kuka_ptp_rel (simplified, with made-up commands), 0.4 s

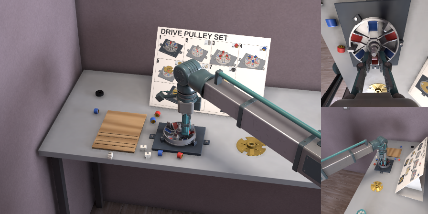R joints 37 93 193 132 0 -93 -39, 673 -476 54, 0 0 -100, 2 -100 0, 19. Torso joints 525. Base. Camera 457 972 1185, 17 -80 -58, -98 -20 0

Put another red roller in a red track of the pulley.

PTP_REL {A1 0.05, A2 2.44, A3 2.3, A4 2.8, A5 0.01, A6 -2.47, A7 -0.06}
GRIP(30.1)
